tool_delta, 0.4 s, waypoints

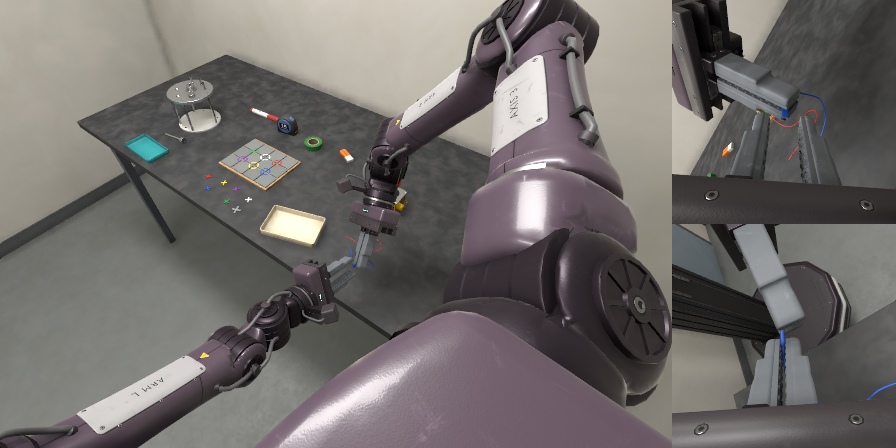R 53 595 405, -27 69 -67, -47 52 72, 3. L 24 598 389, 65 26 71, 20 85 -49, 22. Camera 737, 0 76 65, 100 0 0

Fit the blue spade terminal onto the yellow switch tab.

R493501495497501502497 L501499486
